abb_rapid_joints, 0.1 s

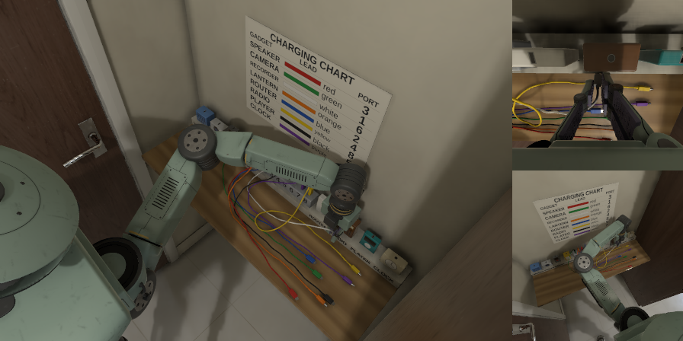R joints -25 110 89 92 74 89 -69, 735 -206 61, 7 0 -100, 3 -100 0, 12. Torso joints 610. Base. Camera 232 -410 960, 43 44 -79, 73 -69 1
MoveAbsJ [-25.2,109.8,88.7,92.2,74.2,89.0,-68.8], vmax, fine, tool0;
g_MoveTo 12.5;
Set_torso [610.4];
Set_base [0.0,0.0,0.0];

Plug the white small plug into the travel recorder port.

MoveAbsJ [-26.0,110.7,86.7,93.6,73.2,90.5,-70.8], vmax, fine, tool0;
g_MoveTo 2.9;
